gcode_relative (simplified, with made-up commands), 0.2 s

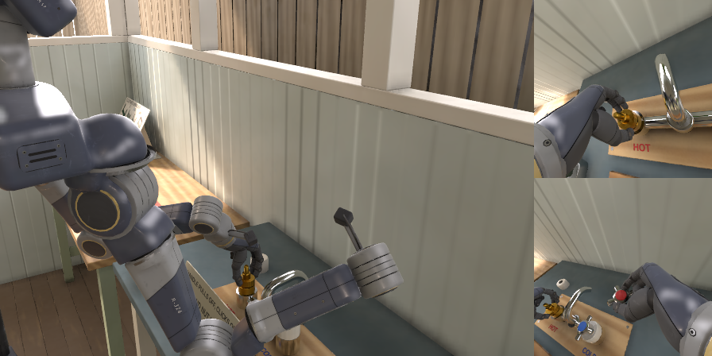R 481 -348 220, 8 71 -70, 99 -11 0, 12, tips 16 28 124, 15 64 125, 6 45 62, -10 43 55, -22 42 51. L 469 -50 92, 1 -1 -100, -98 -19 -1, 38, tips 14 -20 124, 24 -73 125, 6 -73 125, -10 -40 66, -21 -39 59. Base. Camera -198 -841 740, 64 69 -35, 73 -68 0

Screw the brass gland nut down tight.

T1 G91 G1 X0.2 Y-0.3 Z-0.2 A0.0 B0.0 C0.0 S0.2
T2 G91 G1 X0.2 Y0.1 Z0.4 A-0.3 B-0.1 C3.2 S35.3
T2 M100 (thumb) -0.2 1.8 0.5
T2 M100 (ring) 0.0 -0.1 1.0
